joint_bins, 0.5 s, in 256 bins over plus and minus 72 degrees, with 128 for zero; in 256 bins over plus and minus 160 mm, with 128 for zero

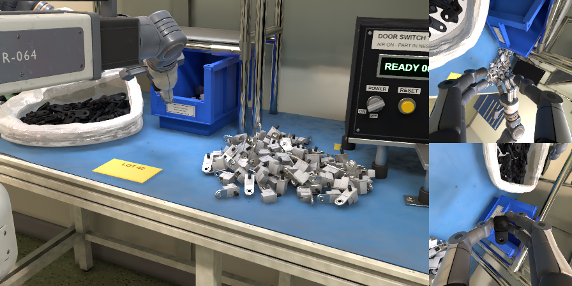R joints 13 87 72 45 -48 -77, 709 -192 158, 74 37 -56, 34 51 79, 12, tips 0 -15 145, 12 15 146, -12 13 146. L joints -2 92 200 55 -76 119, 728 -48 211, 24 -80 -55, 43 -42 80, 45, tips 0 32 146, 12 -30 146, -12 -30 147. Torso joints 614. Camera -230 -625 414, 89 29 -35, 31 -95 1

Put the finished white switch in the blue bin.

120 130 138 104 137 214 0 128 128 128 128 128 128 128 128 128 129 128 130 128 127 128 90 128 128 128 128 128 128 128 128 128 128
